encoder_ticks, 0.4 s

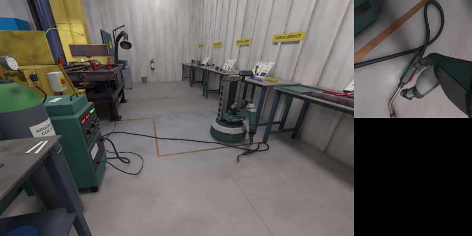R joints -3 49 113 14 -86, 487 -10 140, 5 -60 -80, 5 80 -60, 62, tips 15 8 124, 21 85 126, 4 85 125. Torso joints 21. Base. Camera 1886 -1323 1296, -89 21 -41, 24 97 0
2013,2602,3332,2213,1066,62,15,8,124,21,85,126,4,85,125,21,0,0,2048

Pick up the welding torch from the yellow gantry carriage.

1983,2621,3290,2299,897,62,15,8,124,21,85,126,4,85,125,21,0,0,2048
